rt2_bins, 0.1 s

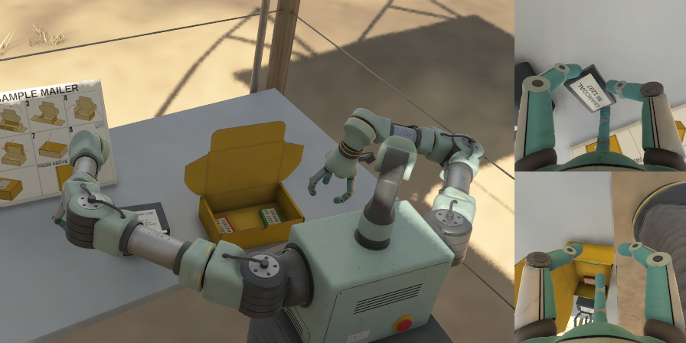R 450 -186 141, 18 14 -97, -87 49 -9, 60, tips 0 -38 147, 33 19 147, -33 19 147. L 566 460 69, -4 19 -98, -23 95 19, 55, tips 0 18 140, 42 -13 145, -42 -13 145. Base. Camera -704 685 1291, 69 -39 -62, -40 -91 12

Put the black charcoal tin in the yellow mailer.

0 128 128 128 128 128 128 148 128 128 128 128 128 128 128 128 128 122 115 138 128 128 125 184 128 128 128 128 128 128 128 128 128 128 128 128
